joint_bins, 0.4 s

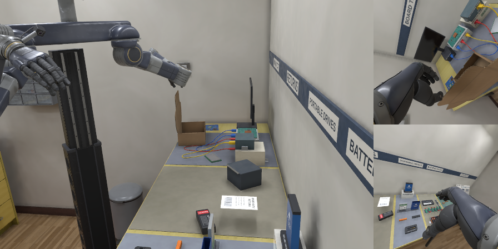R joints 43 58 -30 122 58 -99 34, 464 -162 531, 24 38 -89, 94 13 31, 96, tips 15 -12 123, 21 106 124, 4 106 125, -13 107 122, -28 104 102. L joints 98 66 71 86 -16 -108 -123, -196 625 348, -29 33 -90, -69 -72 -4, 31, tips 15 -24 124, 21 -70 125, 4 -70 125, -12 -71 122, -27 -73 109. Torso joints 833. Base. Camera 1323 -313 656, -80 52 -30, 56 83 -6

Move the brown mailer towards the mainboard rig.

128 128 128 128 128 128 128 255 128 128 128 128 128 128 128 128 128 128 128 128 128 128 128 128 121 132 126 134 133 123 85 128 128 128 128 128 128 128 128 128 128 128 128 128 128 128 128 128 128 128
